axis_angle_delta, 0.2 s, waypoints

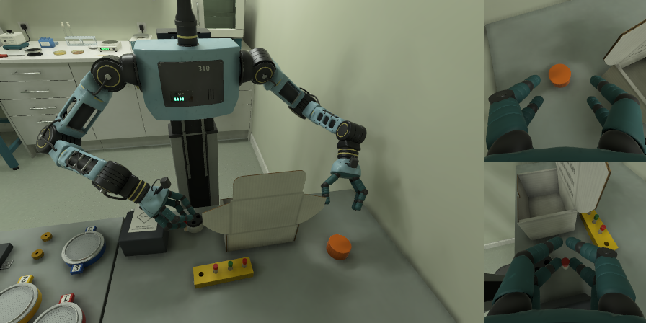R 417 -76 912, 25 74 -62, 95 -32 0, 3, tips 19 -11 130, 19 8 129, -19 13 130, -19 -13 130. L 487 381 930, 62 -34 -70, -49 -87 -1, 71, tips 19 44 131, 19 -44 131, -19 -44 131, -19 44 131. Base. Camera 900 -66 1469, -76 24 -60, 27 96 4

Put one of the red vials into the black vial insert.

right position: -4.9 1.2 -0.6; rotation: 0.01 -0.02 1.00 12.5; gripper: 0.0; thumb: 0.0 0.6 -0.3; index: 0.0 -0.9 -0.4; middle: 0.0 -1.4 -0.6; ring: 0.0 1.4 -0.6
left position: 0.0 0.0 0.0; gripper: 7.1; thumb: 0.0 0.0 0.0; index: 0.0 -0.1 0.0; middle: 0.0 0.0 0.0; ring: 0.0 0.0 0.0
base: 0.0 0.0 0.0
